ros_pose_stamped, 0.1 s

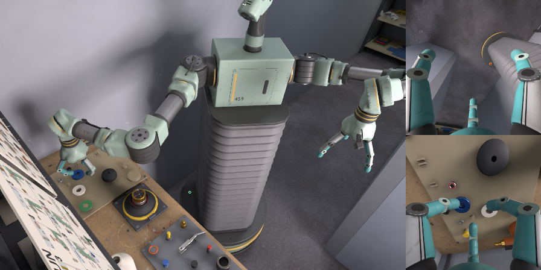R 238 -650 56, 0 0 -100, 100 -8 0, 53, tips 0 -36 139, 29 17 135, -30 17 135. L 404 239 262, 0 0 -100, 0 -100 0, 142, tips 0 82 147, 71 -41 147, -71 -41 147. Base. Camera 974 -329 929, -71 13 -69, 12 99 5
right_pose: {position: {x: 0.2375, y: -0.6505, z: 0.0555}, orientation: {x: -0.735, y: -0.678, z: -0.001, w: 0.001}}
right_gripper: {position: 0.0535}
right_thumb: {thumb_x: 0.0000, thumb_y: -0.0363, thumb_z: 0.1391}
right_index: {index_x: 0.0293, index_y: 0.0171, index_z: 0.1350}
right_middle: {middle_x: -0.0295, middle_y: 0.0168, middle_z: 0.1349}
left_pose: {position: {x: 0.4041, y: 0.2389, z: 0.2618}, orientation: {x: -1.000, y: -0.001, z: 0.001, w: 0.000}}
left_gripper: {position: 0.1421}
left_thumb: {thumb_x: 0.0000, thumb_y: 0.0820, thumb_z: 0.1466}
left_index: {index_x: 0.0711, index_y: -0.0410, index_z: 0.1465}
left_middle: {middle_x: -0.0711, middle_y: -0.0410, middle_z: 0.1465}
base: {forward: 0.0000, left: 0.0000, turn_left: 0.000}

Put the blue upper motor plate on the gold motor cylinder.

right_pose: {position: {x: 0.2193, y: -0.6770, z: 0.0485}, orientation: {x: -0.800, y: -0.601, z: 0.001, w: 0.001}}
right_gripper: {position: 0.0450}
right_thumb: {thumb_x: 0.0000, thumb_y: -0.0335, thumb_z: 0.1369}
right_index: {index_x: 0.0271, index_y: 0.0155, index_z: 0.1345}
right_middle: {middle_x: -0.0269, middle_y: 0.0157, middle_z: 0.1344}
left_pose: {position: {x: 0.4039, y: 0.2386, z: 0.2619}, orientation: {x: -1.000, y: -0.001, z: 0.000, w: 0.000}}
base: {forward: 0.0001, left: 0.0002, turn_left: 0.000}
